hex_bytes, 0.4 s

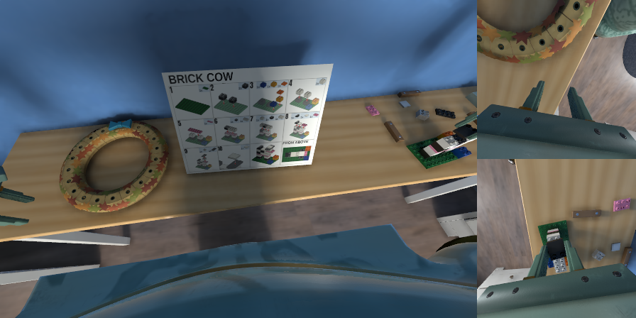R 646 386 301, -3 100 5, -31 -5 95, 32. L -540 439 90, 1 100 1, 28 1 -96, 46. Base. Camera 529, 0 88 47, 100 0 0

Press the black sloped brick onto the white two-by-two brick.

7C77DB8B97FA8107E6FFF80080080080080080093C800800800
